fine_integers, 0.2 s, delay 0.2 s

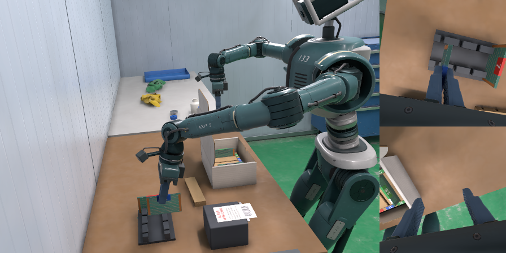R 401 -296 198, 0 1 -100, 0 -100 -1, 64. L 585 354 130, 25 6 -97, 18 -98 -1, 5. Base. Camera 431 1281 687, 6 -94 -34, -100 -4 -6
40116,-29610,19751,-31281,8,-43,6368,58546,35422,12985,-30699,-2847,-4030,518,0,0,0

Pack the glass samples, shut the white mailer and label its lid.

40101,-29610,19774,-31284,8,-57,6368,49765,31169,14686,-30713,-2853,-3980,19,-14,-5,0
